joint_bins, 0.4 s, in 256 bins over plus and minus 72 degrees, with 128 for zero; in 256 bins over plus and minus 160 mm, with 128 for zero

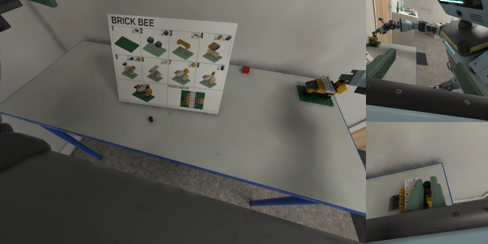R joints 112 53 -86 63 -111 28 21, 777 -477 105, 84 0 -55, 0 -100 0, 14. L joints 65 52 16 105 -33 95 -36, 376 324 370, -13 -99 -7, -99 13 0, 110. Torso joints 314. Base. Camera 209 19 451, 52 14 -84, 26 -97 0

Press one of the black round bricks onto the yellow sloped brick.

128 129 128 130 126 127 130 1 128 128 128 128 128 128 128 255 128 128 128 128
